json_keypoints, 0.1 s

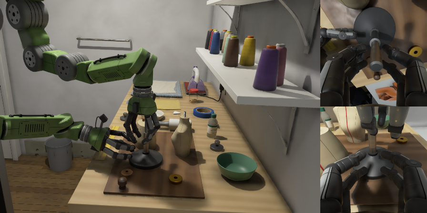R 471 -85 961, 94 -16 -30, -17 -99 0, 26, tips 18 -21 146, 18 21 147, -18 21 147, -18 -21 147. L 507 -118 1020, 0 0 -100, 84 -54 0, 26, tips 18 22 147, 18 -20 147, -18 -20 147, -18 20 147. Base. Camera 459 -918 1410, 13 94 -33, 99 -12 4
{"right": {"points": [358.3, -66.1, 996.5, 475.2, -63.1, 961.0, 467.5, -107.9, 961.0], "thumb": [18.4, -20.7, 146.3], "index": [18.4, 20.8, 146.6], "middle": [-18.4, 21.2, 146.6], "ring": [-18.4, -20.7, 146.7]}, "left": {"points": [507.3, -118.0, 1139.8, 526.3, -130.3, 1019.7, 487.7, -105.3, 1019.8], "thumb": [18.5, 22.4, 146.9], "index": [18.4, -19.6, 146.8], "middle": [-18.4, -19.6, 146.6], "ring": [-18.4, 19.7, 146.9]}, "base": [0.0, 0.0, 0.000]}

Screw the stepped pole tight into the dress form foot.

{"right": {"points": [362.1, -65.1, 991.7, 478.9, -62.2, 956.3, 471.2, -107.0, 956.2], "thumb": [18.4, -20.3, 146.6], "index": [18.4, 20.3, 145.9], "middle": [-18.4, 21.0, 146.6], "ring": [-18.4, -21.3, 146.6]}, "left": {"points": [509.1, -119.7, 1139.9, 528.0, -131.7, 1019.8, 489.8, -107.2, 1020.0], "thumb": [18.5, 20.4, 146.9], "index": [18.4, -20.7, 147.1], "middle": [-18.4, -20.9, 146.8], "ring": [-18.4, 20.8, 147.0]}, "base": [0.0, -0.2, -0.001]}
